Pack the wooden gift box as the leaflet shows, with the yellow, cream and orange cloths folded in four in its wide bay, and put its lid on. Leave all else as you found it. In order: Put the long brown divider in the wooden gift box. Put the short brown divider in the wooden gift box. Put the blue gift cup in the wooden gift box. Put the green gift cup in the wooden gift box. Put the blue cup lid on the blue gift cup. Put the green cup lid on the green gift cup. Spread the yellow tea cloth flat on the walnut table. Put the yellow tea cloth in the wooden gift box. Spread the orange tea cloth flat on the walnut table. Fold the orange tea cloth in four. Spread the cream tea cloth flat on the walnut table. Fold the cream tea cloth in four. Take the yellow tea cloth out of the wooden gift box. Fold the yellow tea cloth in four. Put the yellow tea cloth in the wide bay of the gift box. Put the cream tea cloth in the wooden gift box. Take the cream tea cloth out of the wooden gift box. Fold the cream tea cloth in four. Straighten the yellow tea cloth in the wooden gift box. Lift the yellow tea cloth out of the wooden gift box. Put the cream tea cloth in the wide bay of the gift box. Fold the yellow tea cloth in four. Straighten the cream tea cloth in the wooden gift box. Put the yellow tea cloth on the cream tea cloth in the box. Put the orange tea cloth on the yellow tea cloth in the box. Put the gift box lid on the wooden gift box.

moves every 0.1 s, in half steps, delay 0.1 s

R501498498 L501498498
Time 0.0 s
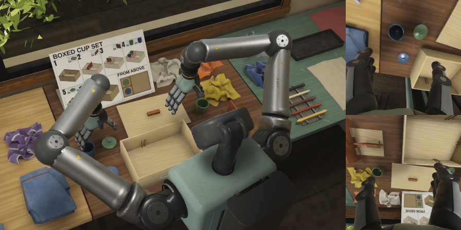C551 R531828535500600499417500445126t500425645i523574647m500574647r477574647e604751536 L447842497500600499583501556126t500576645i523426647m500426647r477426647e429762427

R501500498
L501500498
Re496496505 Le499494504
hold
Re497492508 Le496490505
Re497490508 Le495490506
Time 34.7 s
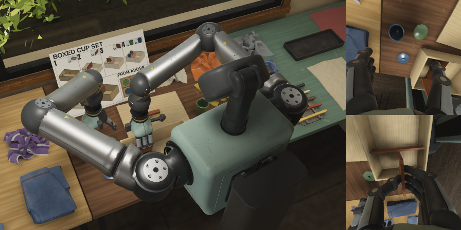C551 R489842490504600492543491410000t500489644i523507646m500507646r477507646e545742531 L447842497500600499583500556126t500576645i523426647m500426647r477426647e424736435

hold
hold
R503500500
R502504501498500499500
R499506502
R499508502497500498500
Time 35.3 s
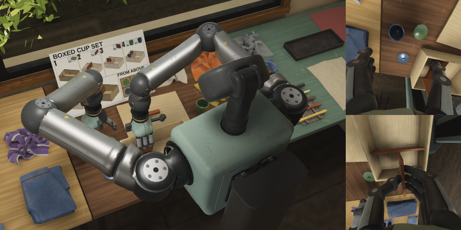C551 R489843491504600491543490410000t500489644i523507646m500507646r477507646e545743531 L447842497500600499583500556126t500576645i523426647m500426647r477426647e424736435

R500508500
R500506500496502499500
R500504500
R500502503
hold
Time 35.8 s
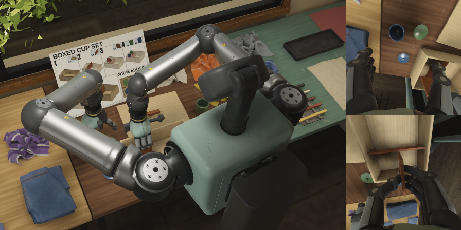C551 R488845491505599488542487410000t500489644i523507646m500507646r477507646e544745531 L447842497500600499583501556126t500576645i523426647m500426647r477426647e424736435

R503500500
hold
hold
R503500500500498500500
R504504498
R504508498498500499500
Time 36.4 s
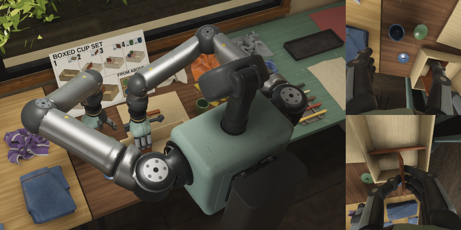C551 R488845491505599488543487411000t500489644i523507646m500507646r477507646e544745531 L447842497500600499583500556126t500576645i523426647m500426647r477426647e424736435

R503510500
R503512500
R504512498
R501512498
R501514498t500518491m500488494r500489495
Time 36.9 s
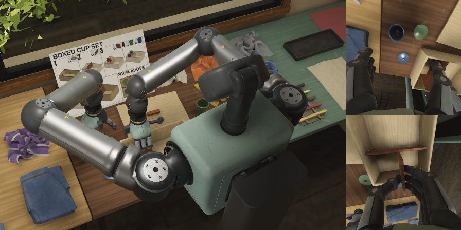C551 R488849491506599488543486411000t500489644i523507646m500507646r477507646e544747530 L447842497500600499583500556126t500576645i523426647m500426647r477426647e424736435

R504516501
R506518502
R509520502
R507518501
R507516501
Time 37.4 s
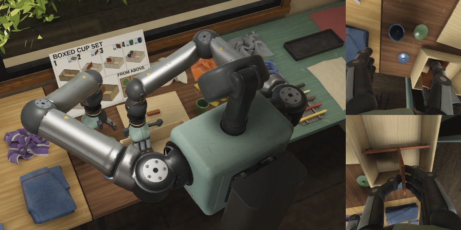C551 R488852491506599488543486411000t500489644i523507646m500507646r477507647e543750530 L447842497500600499583500556126t500576645i523426647m500426647r477426647e424736435

R507514501
R506516502
R506518502
R506516502
R507516501
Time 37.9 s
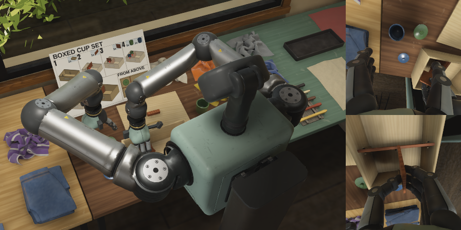C551 R488855491506599488543486411000t500490643i523507646m500507646r477508647e543751529 L447842497500600499583500556126t500576645i523426647m500426647r477426647e424736435

R507514501t500516493r500488494
hold
hold
hold
R504504501
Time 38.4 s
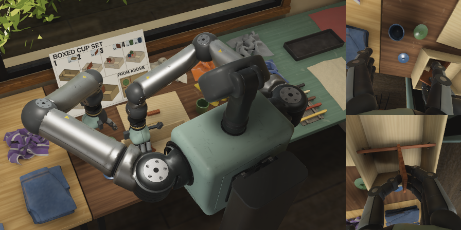C551 R488856491506599488543487411000t500490643i523507646m500507646r477508647e543752529 L447842497500600499583501556126t500576645i523426647m500426647r477426647e424736435

R504498501
R506490499
R506482499499500502500
R506480499498500506500e511484511
R504482501497500508500
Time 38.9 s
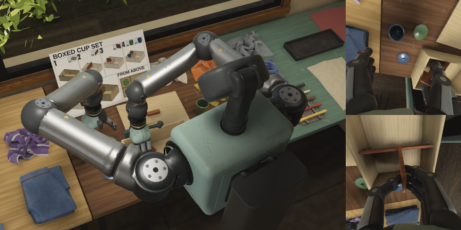C551 R488854491505599487543486411000t500489644i523508647m500507646r477507646e544750531 L447842497500600499583500556126t500576645i523426647m500426647r477426647e424736435

R504486501495500509500
R504490501495500509500
R504492501494500511500i500489495r500488494
R504494501496500512500
R504494501496502512500
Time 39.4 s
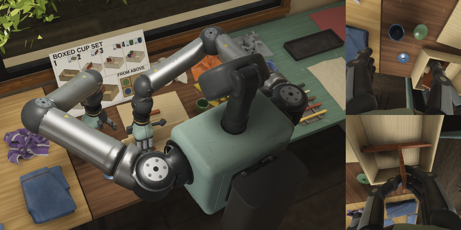C551 R489851492497599483544486411000t500489644i523508647m500507646r477507646e551749536 L447842497500600499583500556126t500576645i523426647m500426647r477426647e424736435

R504492501494502511500
R506492502494500511500
R506494502494500511500
R504494501494500511500
R504494501496500512500
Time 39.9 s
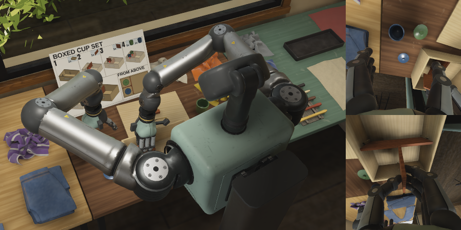C551 R489849492486597479545487412000t500489644i523508647m500507646r477507646e559751541 L447842497500600499583500556126t500576645i523426647m500426647r477426647e424736435

R504494501496500512500
R506494502494500511500
R504496501494500511500
R504498501494502511500t500516493i500488494m500488495
R506498499494500511500
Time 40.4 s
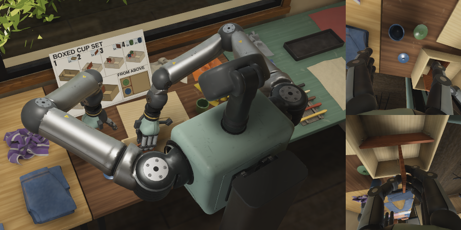C551 R489848492476594474546487412000t500489644i523508647m500507646r477507646e568754545 L447842497500600499583500556126t500576645i523426647m500426647r477426647e424736435

R504498501496500512500
R504500501496500512500
R504500501494500511500
R504500501494500511500
R503498500495500509500
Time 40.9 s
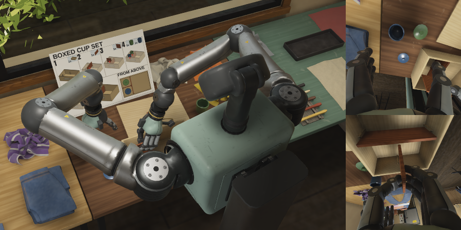C551 R490849493467589470547488413000t500489644i523507646m500507646r477507646e576757547 L447842497500600499583500556126t500576645i523426647m500426647r477426647e424736435

R504498498497500508500
R503500500498500506500
R503500500499500504500
R503498500498500503500
hold
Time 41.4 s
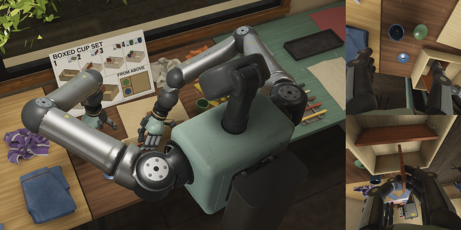C551 R490849493462587467548488413000t500489644i523507646m500507646r477507646e580759548 L447842497500600499583501556126t500576645i523426647m500426647r477426647e424736435

hold
hold
hold
R501500498502500501500
R502500497
R502498497503500500500
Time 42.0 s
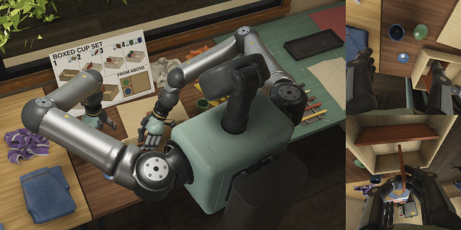C551 R490849492461586467548488413000t500489644i523507646m500507646r477507646e580759548 L447842497500600499583501556126t500576645i523426647m500426647r477426647e424736435

R501498496504502501500
R501498496504502501500
hold
R502500497503500500500
R502504497
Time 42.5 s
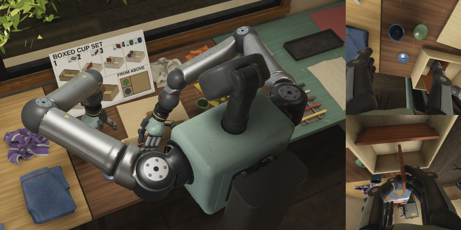C551 R490849492461587470547491412000t500489644i523507646m500507646r477507646e579759548 L447842497500600499583501556126t500576645i523426647m500426647r477426647e424736435

R501508498502500501500
R501510498
R501506498
R501504498
hold
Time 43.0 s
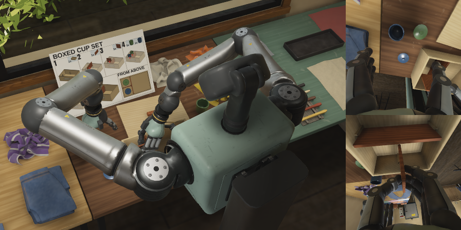C551 R490851492461587471547492412000t500489644i523507646m500507646r477507646e578760548 L447842497500600499583501556126t500576645i523426647m500426647r477426647e424736435

hold
hold
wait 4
R501502498
R501506498
R502508497
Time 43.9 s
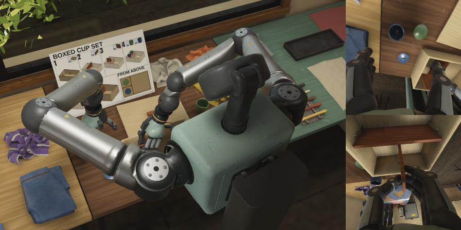C551 R490852492461587471547492412000t500489644i523507646m500507646r477507646e578760548 L447842497500600499583501556126t500576645i523426647m500426647r477426647e424736435

R502510497
R501510498
R501510498
R500510500
R500512500
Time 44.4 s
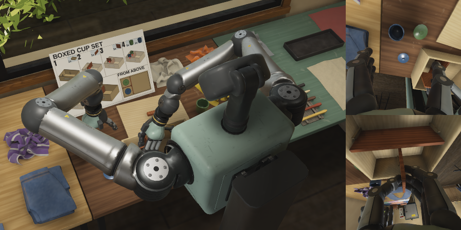C551 R490855492461587471548492412000t500489644i523507646m500507646r477507646e578763547 L447842497500600499583501556126t500576645i523426647m500426647r477426647e424736435

R501510498
R502510497
R501512498
R501512498
R501508498
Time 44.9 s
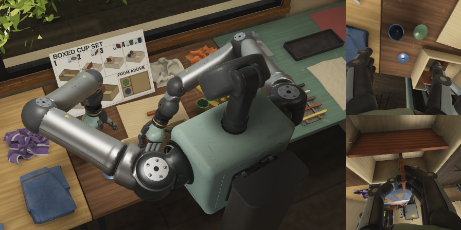C551 R490858492461587471548492412000t500489644i523507646m500507646r477507646e578765547 L447842497500600499583501556126t500576645i523426647m500426647r477426647e424736435

R501504498
R501502498
hold
hold
hold
R501502498
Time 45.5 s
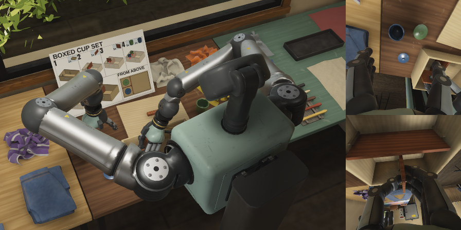C551 R490859492461587471547492412000t500489644i523507646m500507646r477507646e578766547 L447842497500600499583501556126t500576645i523426647m500426647r477426647e424736435

R501506498
R501510498
R501512498
R501514498t500515494i500487494r500487494
R501514498
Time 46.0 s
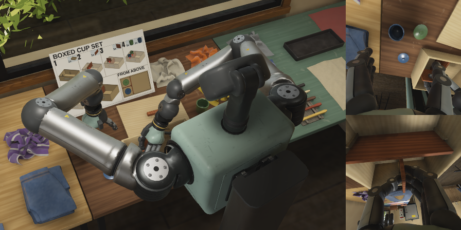C551 R491862492461587471548492412000t500489644i523507646m500507646r477507646e578768546 L447842497500600499583501556126t500576645i523426647m500426647r477426647e424736435

R500514500
R500514500
R500512497
R500510497
R501508498
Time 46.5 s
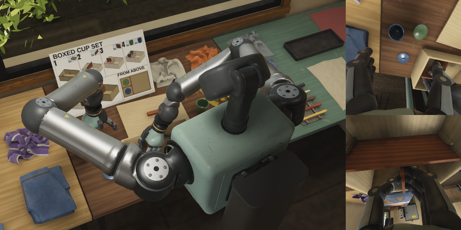C551 R490866492461587471548492412000t500489644i523507646m500507646r477506646e577770545 L447842497500600499583501556126t500576645i523426647m500426647r477426647e424736435

R501504498
R501502498
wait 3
Rt500508497i500494497m500495498r500494497
Rt500499500i500499500m500499500r500499500
Ri500501500m500501500r500501500
hold
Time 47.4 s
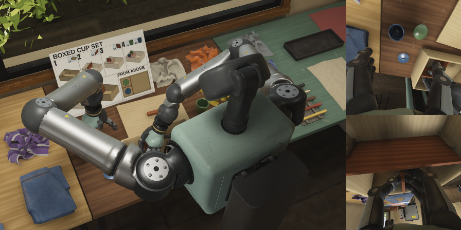C551 R490867492461587471547492412002t500487645i523508647m500507647r477507647e577771545 L447842497500600499583501556126t500576645i523426647m500426647r477426647e424736435

Rt500500499i500501500m500501500r500501500
Rt500499500i500501500m500501500r500501500
Rt500495500i500505500m500506500r500506500
Rt500492500i500508500m500508500r500508500
Rt500494500
Rt500497500
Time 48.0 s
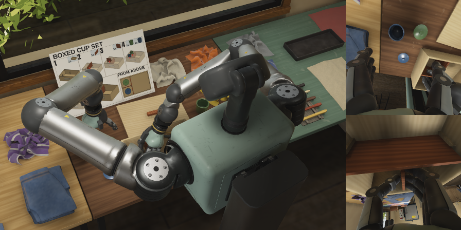C551 R490867492461587471548492412014t500482645i523514647m500514647r477514647e577771545 L447842497500600499583501556126t500576645i523426647m500426647r477426647e424736435

Rt500501500
Rm500501500r500501500
Rt500501500
hold
hold
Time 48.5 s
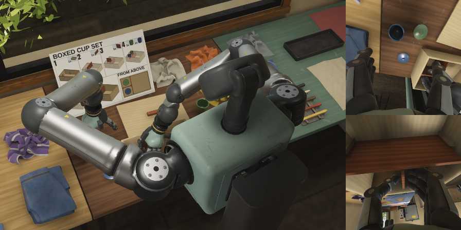C551 R490867492461587471548492412018t500481645i523517647m500517647r477517647e577771545 L447842497500600499583501556126t500576645i523426647m500426647r477426647e424736435

R503484500 L501498498500498500500
R503466500 L500500500
R503448500 L499502502500496500500
R503438500 L499502502500494500500
R506432505500504497500 L497502500502494501500
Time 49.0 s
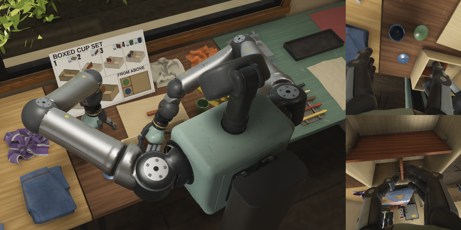C551 R490859492461587471547492412018t500481645i523517647m500517647r477517647e578767546 L446842497500600499582500558126t500576645i523426647m500426647r477426647e424736436

R513436510499510494500 L497504500502492501500
R521458522500520490500 L497504500500492500500
R529484531501526486500 L496504502500492500500
R533494536502528484500 L496504502500492500500
R533494539502530484500 L496504502500492500500
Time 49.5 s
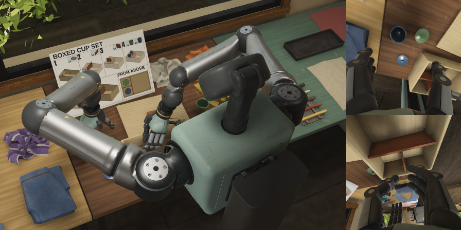C551 R495848498464591477532489406018t500481645i523517647m500517647r477517647e582759549 L445844498500600499577500564126t500576645i523426647m500426647r477426647e424737436

R534496534502532484500 L496504502500492500500
R532496533502532484500 L496506502500492500500
R531496535502530484500e502480504 L494504501502492501500
R533496536502530484500 L494504501502492501500
R533496536501530486500 L496504499500492500500
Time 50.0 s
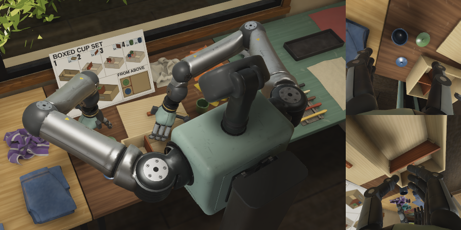C551 R505847509474596490497488401018t500481645i523517647m500517647r477517647e585754550 L443846499500600500572500570126t500576645i523426647m500426647r477426647e424741435

R530494536501530486500 L496502502500492500500
R534498534501530483500 L499506502500492500500
R533496536502530484500 L498504503500492500500
R531496538502530484500 L496504502500492500500
R533496536502530484500 L494504501500492500500
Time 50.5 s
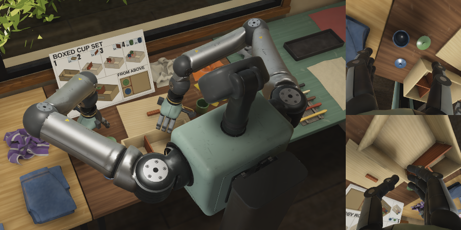C551 R513846519485599496470492405018t500481645i523517647m500517647r477517647e587751550 L442847500500600499567500575126t500576645i523426647m500426647r477426647e424741436

R531496535502530484500e496486499 L496504502502492501500
R533496536502530484500e496474499 L496504502502492501500
R531498535501530486500e496470499 L494506501500492500500e502506507
R531500535500532490500e507480501 L494506501500490500500
R530500536501534496500e519492502 L496502502500492500500
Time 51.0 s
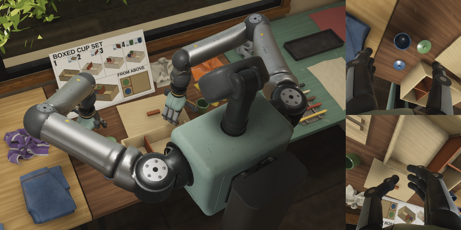C551 R523845530499600500441499420018t500481645i523517647m500517647r477517647e588745550 L440849501500600500559500580126t500576645i523426647m500426647r477426647e424743436

R533506536500534497500e532510505 L497506500500492500500
R530504536500534500500e535508504 L498502503502492501500
R531504535500534500500 L497504500500492500500
R528502535500532500500 L494502501500492500500
R528504535500532500500 L494506501500492500500
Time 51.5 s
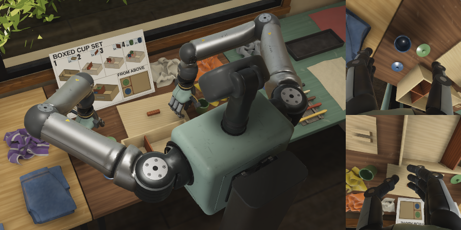C551 R531847540499600500418499443018t500481645i523517647m500517647r477517647e597746551 L438851501500600500553500585126t500576645i523426647m500426647r477426647e424744437

R528502535500534500500 L496504502500492500500
R528502535500534500500 L496504502500492500500
R531504535500534500500 L496504502502492501500
R531504535500534500500 L496504502502492501500
R528504535500536500500 L494504501500492500500
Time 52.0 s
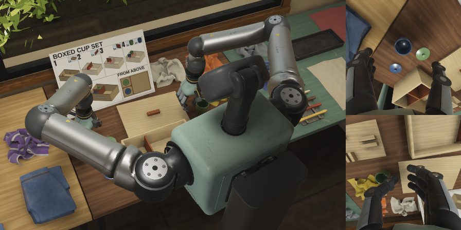C551 R539848550499600499404499472018t500481645i523517647m500517647r477517647e606748551 L437852502500600500546500589126t500576645i523426647m500426647r477426647e424746437

R528502535500536500500 L494504501500492500500
R530502534500534500500 L494506501500492500500
R528502535501534498500 L496506502500492500500
R527504534501532498500e511500499 L497504500500492500500
R528504532500532500500e516500500 L494502501502492501500
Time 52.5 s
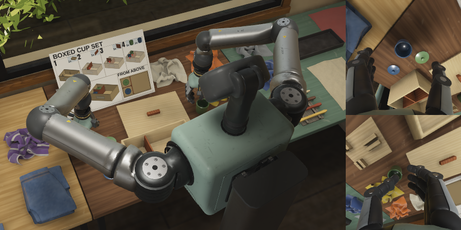C551 R547850560500600500400500505018t500481645i523517647m500517647r477517647e613749550 L435854503500600500539500592126t500576645i523426647m500426647r477426647e425747438

R526502531500530500500 L494504501502492501500
R525502527500526500500 L497504500500494500500
R518502522500522500500 L498502499500494500500
R515500517502518501500 L498500499
R511498511502514501500 L497502498500498500500
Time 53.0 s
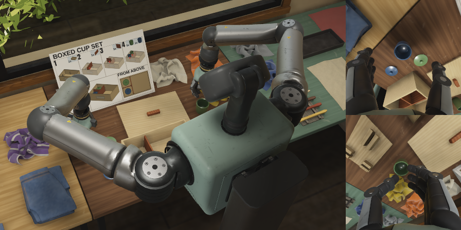C551 R552851568499600500404500529018t500481645i523517647m500517647r477517647e618750550 L434855504500600500534500594126t500576645i523426647m500426647r477426647e425748438

R508498506500510500500 L498502499500498500500
R505500504
hold
R500498497 L500498497
hold
hold
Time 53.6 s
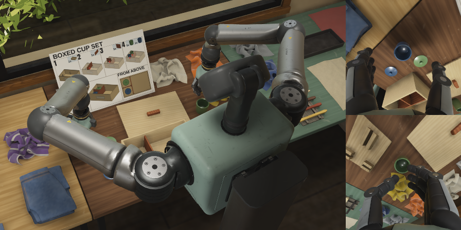C551 R553851569499600499406500533018t500481645i523517647m500517647r477517647e618751549 L434856504500600500533500594126t500576645i523426647m500426647r477426647e425748438

hold
L501496496
R500498497
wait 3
Li500498499r500498499
Li500491496r500491496
Li500483491r500483491
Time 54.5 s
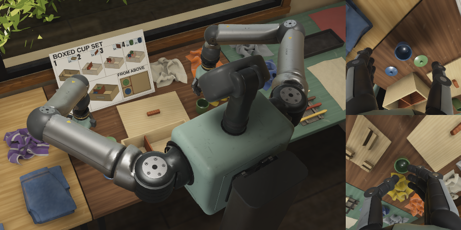C551 R553851569499600499406500533018t500481645i523517647m500517647r477517647e618751549 L434855503500600500533500594126t500576645i523424646m500426647r477424646e425748438

Li500481489r500481489
Li500480487r500480487
Li500486490r500486490
Li500491493r500491493
hold
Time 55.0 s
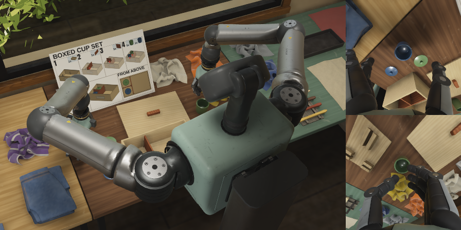C551 R553851569499600499406500533018t500481645i523517647m500517647r477517647e618751549 L434855503500600500533500594126t500576645i523399631m500426647r477399631e425748438

hold
Lt500514492m500486494
Lt500519488i500498498m500481490r500498498
Lt500517489m500482490
Lm500485489
Lm500486489
hold
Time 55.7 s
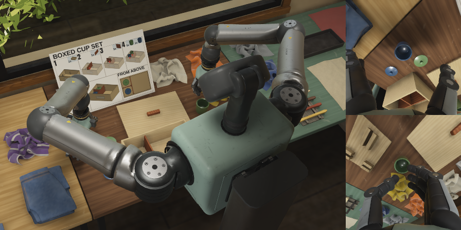C551 R553851569499600499406500533018t500481645i523517647m500517647r477517647e618751549 L434855503500600500533500594126t500592635i523399631m500406636r477399631e425748438

hold
hold
hold
Lt500494505i500501501m500504503r500501501
Lt500465518i500517512m500519514r500520514
Lt500431522i500556526m500559528r500553525
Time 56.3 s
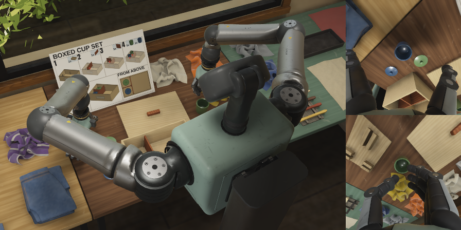C551 R553851569499600499406500533018t500481645i523517647m500517647r477517647e618751549 L434855503500600500533500594126t500588638i523402633m500401632r477403634e425748438

Lt500401510i500579523m500580525r500578523
Lt500389481i500575513m500574514r500572513
Lt500420477
Lm500522498
Lt500478486i500509499m500508499r500512498
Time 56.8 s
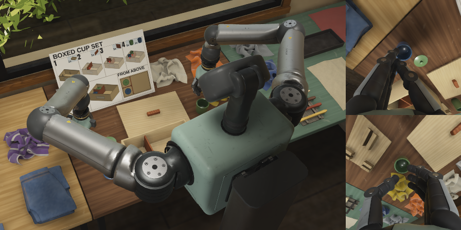C551 R553851569499600499406500533018t500481645i523517647m500517647r477517647e618751549 L434855503500600500533500594000t500482645i523487656m500472658r477485657e425748438

Lt500484488m500511500r500504499
Lt500486489r500502499
Lr500501500
Lt500486488m500513500r500501500
Lt500486488
Lm500511500
